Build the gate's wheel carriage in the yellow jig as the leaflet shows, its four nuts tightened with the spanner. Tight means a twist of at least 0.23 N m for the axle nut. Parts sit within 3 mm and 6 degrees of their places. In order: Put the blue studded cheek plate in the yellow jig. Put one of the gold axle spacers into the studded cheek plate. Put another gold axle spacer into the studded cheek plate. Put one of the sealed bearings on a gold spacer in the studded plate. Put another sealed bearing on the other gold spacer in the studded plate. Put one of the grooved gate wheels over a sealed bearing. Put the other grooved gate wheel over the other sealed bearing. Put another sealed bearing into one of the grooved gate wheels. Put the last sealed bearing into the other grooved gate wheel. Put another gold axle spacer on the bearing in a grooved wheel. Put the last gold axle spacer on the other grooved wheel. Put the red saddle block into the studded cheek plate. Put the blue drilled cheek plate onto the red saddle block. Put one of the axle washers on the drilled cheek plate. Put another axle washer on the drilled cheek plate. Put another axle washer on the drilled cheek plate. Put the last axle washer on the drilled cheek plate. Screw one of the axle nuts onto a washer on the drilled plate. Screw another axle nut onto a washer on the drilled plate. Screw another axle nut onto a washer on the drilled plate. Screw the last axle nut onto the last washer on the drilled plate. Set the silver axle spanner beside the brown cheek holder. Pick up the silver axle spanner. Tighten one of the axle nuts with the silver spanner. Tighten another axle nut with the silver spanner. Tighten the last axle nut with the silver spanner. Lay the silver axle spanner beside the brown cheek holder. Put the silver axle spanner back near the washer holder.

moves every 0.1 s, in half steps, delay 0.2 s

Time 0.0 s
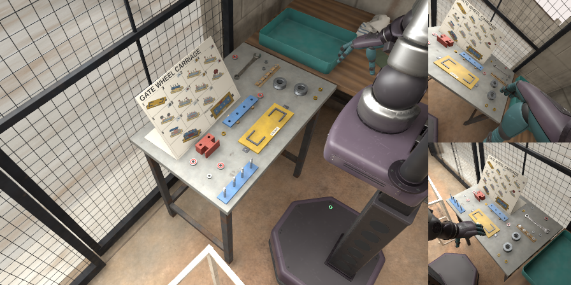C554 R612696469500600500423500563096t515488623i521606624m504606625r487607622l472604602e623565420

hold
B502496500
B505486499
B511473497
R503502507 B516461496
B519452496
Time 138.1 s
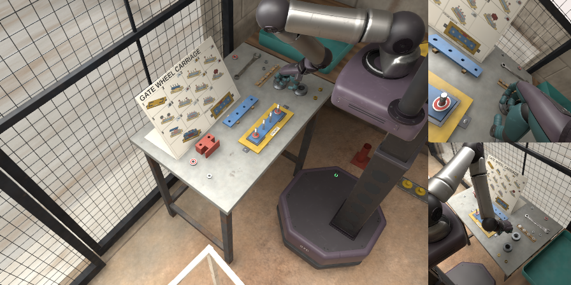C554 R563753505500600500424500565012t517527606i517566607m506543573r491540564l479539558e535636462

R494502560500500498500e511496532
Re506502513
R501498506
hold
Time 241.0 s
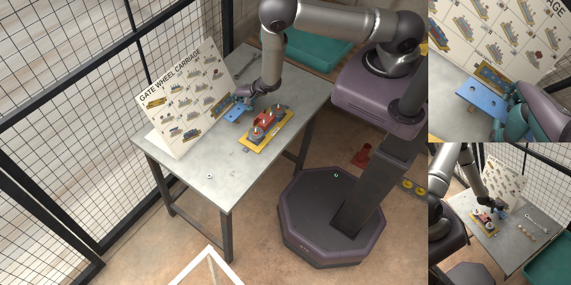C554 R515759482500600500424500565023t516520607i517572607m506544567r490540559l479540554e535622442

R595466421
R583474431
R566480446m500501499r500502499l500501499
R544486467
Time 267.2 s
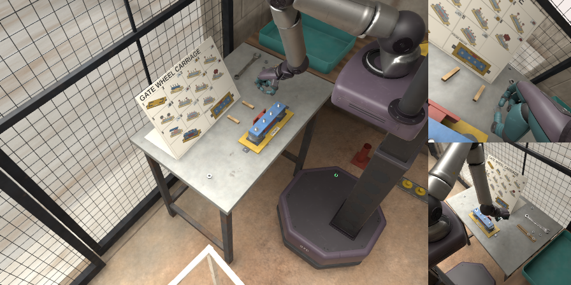C554 R539750492499600501425499566006t518531607i518560609m507544566r490542559l478540553e539617457

R488472380
R488486392r500500499
R492504415
R496518442
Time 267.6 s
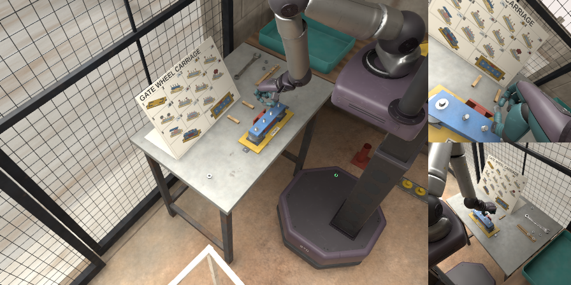C554 R537744473499600501425499566006t518531607i518560609m507544566r490542559l478540553e540610436

R499520467
hold
R501504496
hold
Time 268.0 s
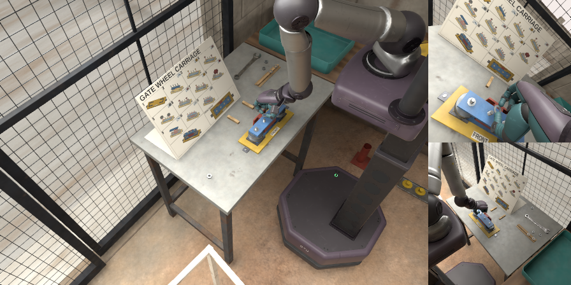C554 R535746458500600501425499566006t518531607i518560609m507544566r490542558l478540553e541611424

hold
hold
R504506501
R506514503
R506516503
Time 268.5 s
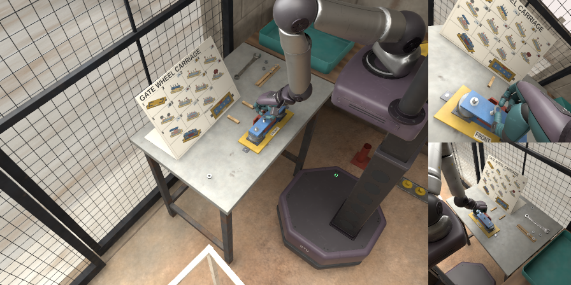C554 R535746458500600501425499566006t518531607i518560609m507544566r490542558l478540553e541611424

R506512503
R504508501
hold
hold
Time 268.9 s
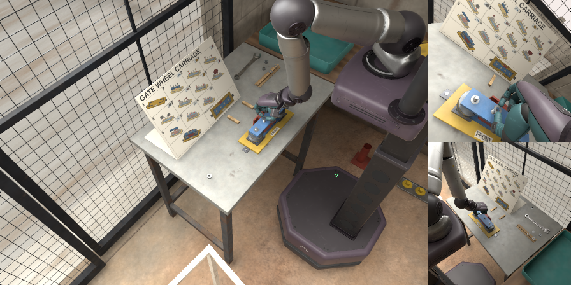C554 R536749458500600501425499566006t518531607i518560609m507544566r490542558l478540553e540614424

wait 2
R504500501
R504502501
R504504501
R502506500
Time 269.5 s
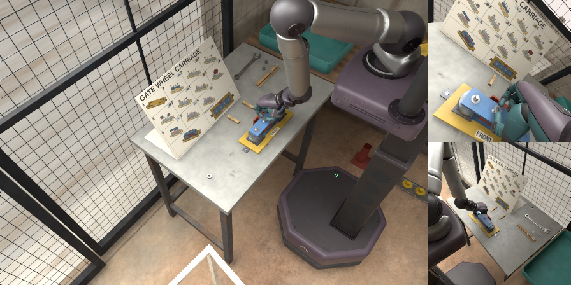C554 R536750458500600501425499566006t518531607i518560609m507544566r490542558l478540553e539615424

R502508500
R504508501
R504510499i501493496l501501499
R504510499m500500499r500501499
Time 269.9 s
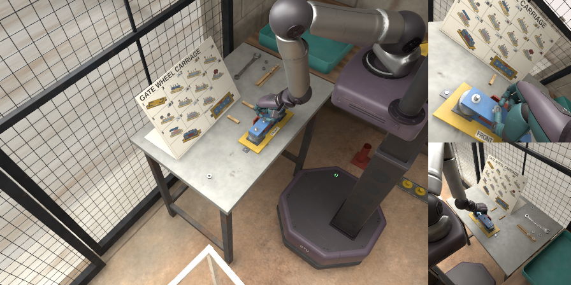C554 R536751458499600501425499566006t518531607i518560609m507544566r490542558l478540553e539616425

R502512498
R502510498
R502508498
Ri501495497
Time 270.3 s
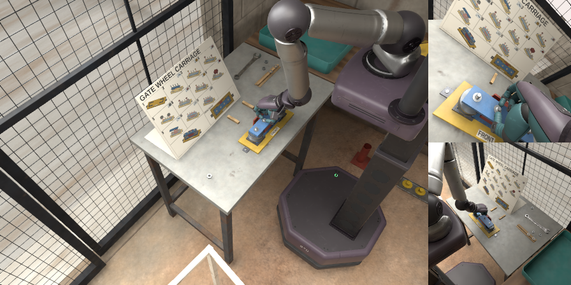C554 R536753458500600501425499566006t518531607i518560609m507544565r490542557l479541552e538618425

R504500501t500501499i500498499
Rt500499500i500501500
R502496500t500496501i500503500
Rt500494501i500505500
